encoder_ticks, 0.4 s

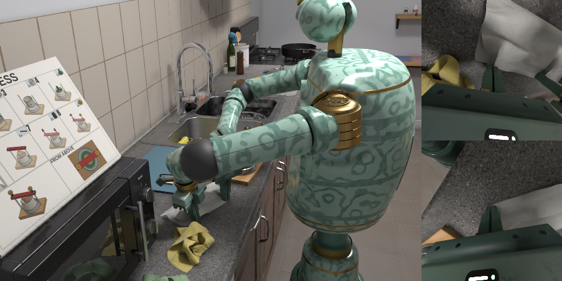R joints 75 21 -103 107 95 -90 -26, 349 -42 14, -1 3 -100, 61 79 1, 2. L joints 87 31 -113 98 108 -65 61, 419 102 25, -8 -22 -97, -35 -91 23, 2. Torso joints 429. Base. Camera 128 1126 726, 20 -90 -39, -98 -21 -4
2904,2288,881,3263,3131,1022,1755,2,3041,2402,761,3161,3281,1313,2744,2,429,0,0,2048

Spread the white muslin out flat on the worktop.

2942,2295,892,3291,3173,996,1686,4,3081,2397,769,3174,3328,1265,2737,0,429,0,0,2048
